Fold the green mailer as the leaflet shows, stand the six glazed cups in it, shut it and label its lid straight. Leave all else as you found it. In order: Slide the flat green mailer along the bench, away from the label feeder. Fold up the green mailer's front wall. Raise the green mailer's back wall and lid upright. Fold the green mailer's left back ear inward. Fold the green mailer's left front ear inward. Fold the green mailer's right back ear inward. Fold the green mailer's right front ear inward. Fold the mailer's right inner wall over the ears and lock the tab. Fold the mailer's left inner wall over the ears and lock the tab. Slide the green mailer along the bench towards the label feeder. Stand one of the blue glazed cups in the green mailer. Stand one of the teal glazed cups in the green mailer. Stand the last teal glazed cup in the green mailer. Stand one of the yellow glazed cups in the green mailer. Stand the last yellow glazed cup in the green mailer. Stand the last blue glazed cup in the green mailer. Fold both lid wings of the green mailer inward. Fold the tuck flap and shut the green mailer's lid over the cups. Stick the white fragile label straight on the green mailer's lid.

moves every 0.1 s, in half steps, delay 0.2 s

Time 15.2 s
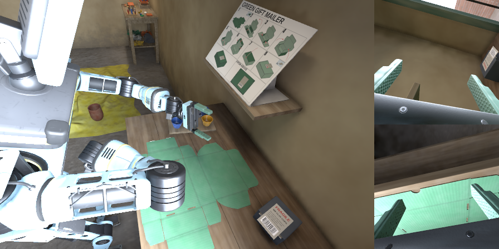C543 R450679354535593512468500595110e495605311 L529618377564484425515598491110e429635461

L450556459557540459500e516486488
L450570459557540465500e518490484
L450578459556540469500e521494478
L453582462555540472500e523496474
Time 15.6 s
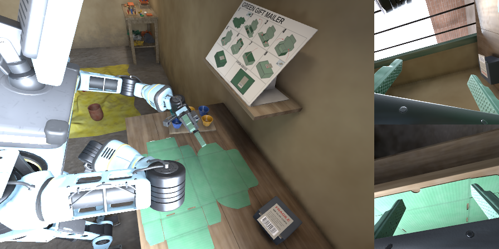C543 R450679354535593512468500595110e494605311 L519628368536503407548585522110e432632460

L456586469555538478500e521496470
L463584480554536479500e523496469
L467582490552534480500e520496469
L472580501552532483500e519498470
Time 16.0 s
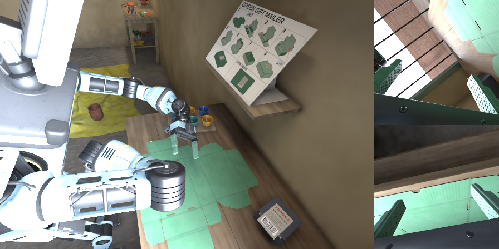C543 R450679354535593512468500595110e495605311 L509646361513537408572561535110e436632455

L480572510550528487500e519496470
L486566518549526489500e517498471
L490558525547524487500e516496473
L494550529546520488500e513496472
